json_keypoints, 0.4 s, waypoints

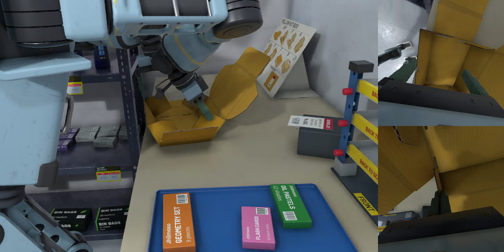R 485 -66 83, 45 -20 -87, 42 91 1, 2. L 444 130 126, 11 -5 -99, 90 -41 12, 109. Base. Camera -72 -806 454, 50 77 -40, 82 -56 -5
{"right": {"points": [430.5, -41.1, 187.5, 480.3, -75.8, 83.4, 489.7, -55.6, 83.6]}, "left": {"points": [430.5, 135.3, 244.8, 502.3, 103.4, 133.4, 385.3, 156.2, 117.9]}, "base": [0.0, 0.0, 0.000]}

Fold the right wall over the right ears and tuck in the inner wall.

{"right": {"points": [390.9, -22.8, 162.8, 462.7, -66.3, 76.5, 471.0, -48.1, 76.5]}, "left": {"points": [506.0, 166.9, 246.2, 566.2, 140.8, 126.7, 447.9, 192.8, 125.6]}, "base": [0.1, 0.1, 0.000]}
